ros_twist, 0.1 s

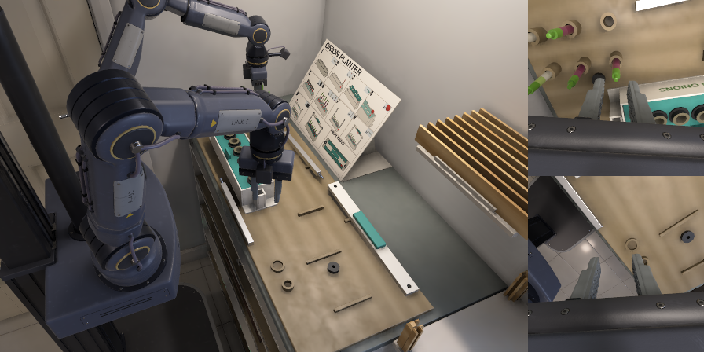R 381 -179 214, -1 0 -100, 86 -51 0, 38. L 547 293 157, 0 0 -100, -26 -97 0, 28. Base. Camera 144 -745 854, 28 67 -69, 93 -38 0

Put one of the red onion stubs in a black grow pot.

right_twist: {linear: {x: 0.000, y: 0.000, z: 0.000}, angular: {x: 0.00, y: 0.00, z: 0.00}}
right_gripper: {position: 0.038}
left_twist: {linear: {x: -0.003, y: -0.001, z: -0.070}, angular: {x: 0.00, y: 0.00, z: 0.00}}
left_gripper: {position: 0.028}
cmd_vel: {linear: {x: 0.000, y: 0.000}, angular: {z: 0.00}}
